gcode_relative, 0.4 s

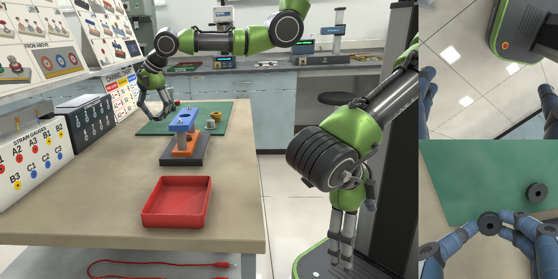R 542 -514 865, -2 4 -100, -69 72 4, 22, tips 0 -20 145, 12 21 146, -12 19 146. L 418 115 741, -30 7 -95, -94 -19 28, 126, tips 0 75 145, 12 -74 147, -12 -74 147. Base. Camera 884 341 1114, -50 -79 -36, -83 55 -5

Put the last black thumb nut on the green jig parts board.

T1 G91 G1 X-1.7 Y-10.2 Z-27.8 A0.0 B0.1 C-0.8 S7.6
